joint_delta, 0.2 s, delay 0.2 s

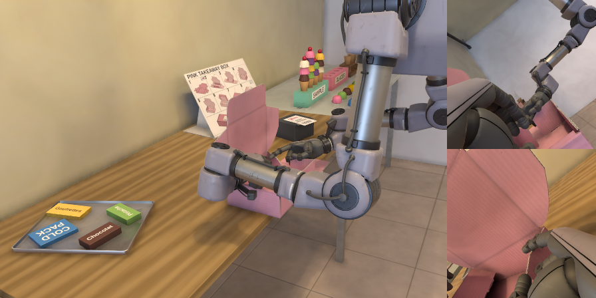R joints -20 10 104 88 -50 -1, 352 -97 850, -1 98 -21, 100 -1 -9, 18, tips 24 44 94, 27 114 120, 5 40 64, -11 38 58, -27 36 54. L joints -4 13 101 91 -91 -83, 346 99 876, -2 -66 -75, 4 75 -66, 20, tips 18 -36 122, 23 -72 125, 5 -71 125, -13 -71 122, -33 -72 110. Torso joints 518. Base. Camera -138 1013 1387, 52 -77 -37, -84 -53 -6

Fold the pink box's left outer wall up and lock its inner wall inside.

R497500502491496517499t500500500i500498501m500500500r500500500l499500500 L498496479499498482545t495545501i500501500m500501501r500500500l500500500 T498 B500500500
